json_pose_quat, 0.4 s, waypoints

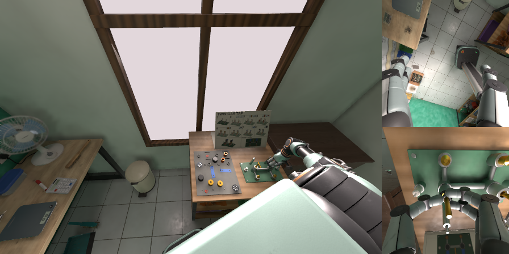R 253 -704 66, 2 7 -100, 33 94 7, 2, tips 0 -12 129, 12 8 131, -12 7 131. L 389 452 521, 1 -1 -100, 0 -100 1, 126, tips 0 75 145, 12 -74 147, -12 -74 147. Base. Head -26 46. Camera 125 -36 862, 63 -30 -72, -43 -90 0
{"right": {"position": [0.253, -0.704, 0.066], "rotation": [0.006, 0.170, 0.985, 0.034], "gripper": 0.002, "thumb": [0.000, -0.012, 0.129], "index": [0.012, 0.008, 0.131], "middle": [-0.012, 0.007, 0.131]}, "left": {"position": [0.389, 0.452, 0.521], "rotation": [0.004, 1.000, 0.000, 0.007], "gripper": 0.126, "thumb": [0.000, 0.075, 0.145], "index": [0.012, -0.074, 0.147], "middle": [-0.012, -0.074, 0.147]}, "base": [0.000, 0.000, 0.000], "head": [-0.449, 0.801]}

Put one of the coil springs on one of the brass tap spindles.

{"right": {"position": [0.252, -0.704, 0.066], "gripper": 0.020, "thumb": [0.000, -0.019, 0.129], "index": [0.012, 0.018, 0.130], "middle": [-0.012, 0.018, 0.130]}}
